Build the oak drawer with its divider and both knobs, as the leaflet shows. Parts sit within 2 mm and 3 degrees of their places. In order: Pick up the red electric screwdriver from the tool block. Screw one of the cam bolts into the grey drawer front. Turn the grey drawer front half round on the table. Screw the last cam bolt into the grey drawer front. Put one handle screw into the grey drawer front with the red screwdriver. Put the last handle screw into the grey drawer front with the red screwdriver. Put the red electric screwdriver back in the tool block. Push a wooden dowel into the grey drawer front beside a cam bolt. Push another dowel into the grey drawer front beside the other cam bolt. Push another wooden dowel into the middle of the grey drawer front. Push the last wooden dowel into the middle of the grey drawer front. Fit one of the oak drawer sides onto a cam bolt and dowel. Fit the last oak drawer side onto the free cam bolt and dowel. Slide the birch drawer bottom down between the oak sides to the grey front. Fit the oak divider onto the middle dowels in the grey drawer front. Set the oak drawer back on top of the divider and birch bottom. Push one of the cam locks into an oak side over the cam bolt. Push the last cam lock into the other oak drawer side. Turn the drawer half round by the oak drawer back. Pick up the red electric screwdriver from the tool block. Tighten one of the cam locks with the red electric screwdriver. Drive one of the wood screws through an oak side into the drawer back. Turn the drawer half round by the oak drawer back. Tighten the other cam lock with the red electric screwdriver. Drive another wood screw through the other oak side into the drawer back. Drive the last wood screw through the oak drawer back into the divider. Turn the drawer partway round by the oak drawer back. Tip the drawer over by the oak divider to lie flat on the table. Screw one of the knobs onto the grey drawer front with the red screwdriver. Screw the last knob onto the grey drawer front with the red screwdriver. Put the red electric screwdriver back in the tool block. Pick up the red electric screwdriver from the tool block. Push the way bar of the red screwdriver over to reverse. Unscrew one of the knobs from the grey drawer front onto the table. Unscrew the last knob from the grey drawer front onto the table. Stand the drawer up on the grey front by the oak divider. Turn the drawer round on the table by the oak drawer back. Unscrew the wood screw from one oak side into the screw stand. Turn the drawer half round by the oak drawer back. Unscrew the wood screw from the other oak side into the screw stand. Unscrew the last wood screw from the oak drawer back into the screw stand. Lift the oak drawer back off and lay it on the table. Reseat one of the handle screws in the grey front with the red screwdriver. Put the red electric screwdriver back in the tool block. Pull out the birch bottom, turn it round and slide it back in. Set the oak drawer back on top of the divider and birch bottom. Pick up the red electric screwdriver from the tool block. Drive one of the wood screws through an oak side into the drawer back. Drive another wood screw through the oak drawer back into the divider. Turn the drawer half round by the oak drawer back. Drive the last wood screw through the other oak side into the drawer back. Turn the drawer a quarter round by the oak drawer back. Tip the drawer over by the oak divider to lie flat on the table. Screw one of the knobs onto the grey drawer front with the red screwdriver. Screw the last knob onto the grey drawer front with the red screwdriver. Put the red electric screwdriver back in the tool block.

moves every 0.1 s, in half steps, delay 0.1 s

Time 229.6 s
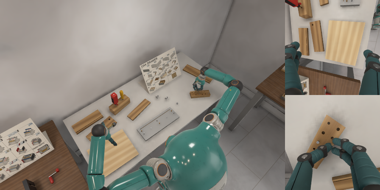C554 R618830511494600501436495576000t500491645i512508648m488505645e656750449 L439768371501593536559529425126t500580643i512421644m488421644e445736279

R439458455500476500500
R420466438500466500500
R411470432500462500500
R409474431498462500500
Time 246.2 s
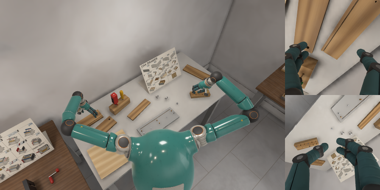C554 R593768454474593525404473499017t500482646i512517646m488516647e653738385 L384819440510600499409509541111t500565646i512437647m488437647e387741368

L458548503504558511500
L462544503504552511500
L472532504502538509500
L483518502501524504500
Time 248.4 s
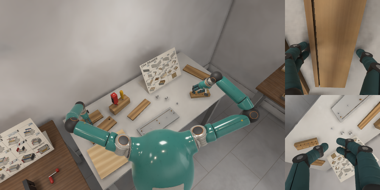C554 R593768453474593525404473499017t500482646i512517646m488516647e653737384 L374848440500600501437499578109t500564646i512437647m488437647e387749377

Lt500490500i500512500m500512500
Lt500493500i500510500m500510500
Lt500498501i500506500m500506500
Lt500476500i500520500m500520500
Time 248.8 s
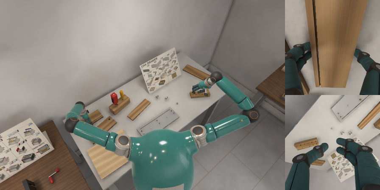C554 R593768453474593525404473499017t500482646i512517646m488516647e653737384 L374848440500600501437499578091t500556645i512447646m488447646e387749377

Lt500456494i500534497m500534497
Lt500449490i500538495m500538495
Lt500448488i500542492m500542492
Lt500447486
hold
Lt500449488i500541493
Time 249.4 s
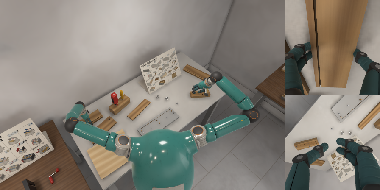C554 R593768454474593525404473499017t500482646i512517646m488516647e653737384 L374848440500600501437499578088t500554645i512449646m488449646e387749377

Lt500451489i500540493m500540493
L500494500t500453491i500538494m500538494
L500484500t500454491
L502468500t500455491i500537494m500537494
L506450499499498498500
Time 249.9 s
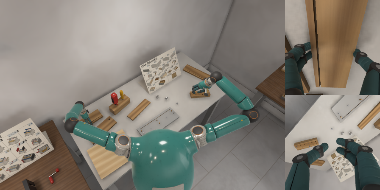C554 R593768454474593525404473499017t500482646i512517646m488516647e653737384 L374846440500600501437499578088t500554645i512449647m488449646e387749377

L522436493493492494500
L547434484488484491500
L569436475482478488500t500456492i500536495m500536495
L587436469477472482500e503478488
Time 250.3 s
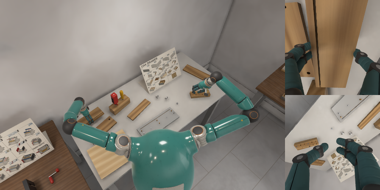C554 R593768454474593525404473499017t500482646i512517646m488516647e653737384 L381833437505600495431507572088t500554645i512449647m488449646e387745372

L595438465474468480500e504480493
L599440464472466479500e503484495
L601442464472466479500e501490494
L600444468474468480500e501490494
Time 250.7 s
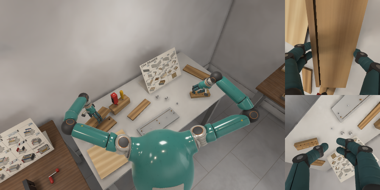C554 R593768454474593525404473499017t500482646i512517646m488516647e653738385 L399821430519596481420527554088t500554645i512449647m488449647e387741370

L599446470472468479500e501494496
L603446473472466477500e502492499
L604448475471464477500e502492499
L606450478471462477500e501494496
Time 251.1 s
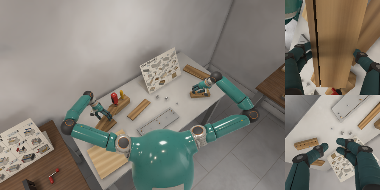C554 R593768454474593525404473499017t500482646i512517646m488516647e653737385 L424808422542585469416550523088t500554645i512449647m488449647e387739369

L607456480471462477500e500496498
L612456485471462475500
L613462492469460474500
L612468495469460474500
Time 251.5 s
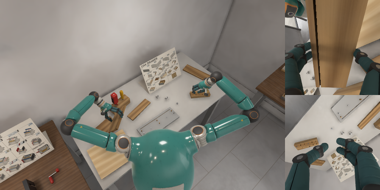C554 R593768453474593525404473499017t500482646i512517646m488516647e653737384 L448798418564569467424564488088t500554645i512449647m488449647e387738368

L597474500472466479500
L569484504479476485500
L550490508486482489500
L544492506490484489500e497516505
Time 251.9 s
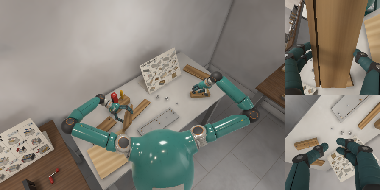C554 R594768454474593525404473499017t500482646i512517646m488516647e653737384 L466793418579554471439568461088t500555645i512449647m488449647e388739370

L542494504490484489500e490534500
L542494504488484491500e487546501
L547494509486482489500e490548508
L553494512485480486500e491548510
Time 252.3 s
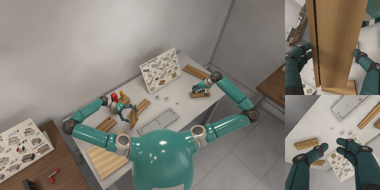C554 R593768454473593525404473499017t500482646i512517646m488516647e653738385 L474792419585547476447568450088t500555645i512449647m488449647e386745371

Re500500500 L557494511485478486500e495548513
L561494512485478486500e497544514
L579496523479472483500e503550530
L601502532472464479500e510570545
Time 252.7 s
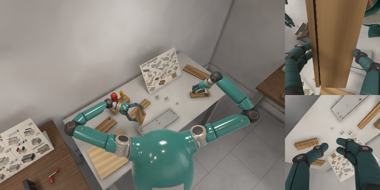C554 R593768453474593525404473499017t500482646i512517646m488516647e653738385 L489791422593534486466565432088t500555645i512449647m488449647e385755374

L610504540471462477500e520584556
L609512542469460476500e531592563
L606514547471460477500e545582570
L607518554471460477500e557566579
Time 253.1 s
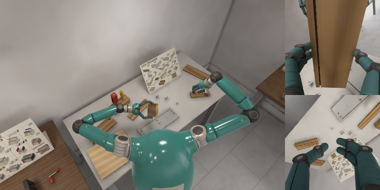C554 R593768454474593525404473499017t500482646i512517646m488516647e653737384 L509791430598520504493553415088t500555645i512449647m488449647e390772386

L608518556471462477500e573542593
L608518558472462477500e586524598
L605526562472462479500e599526595
L603526561472462479500e610540581
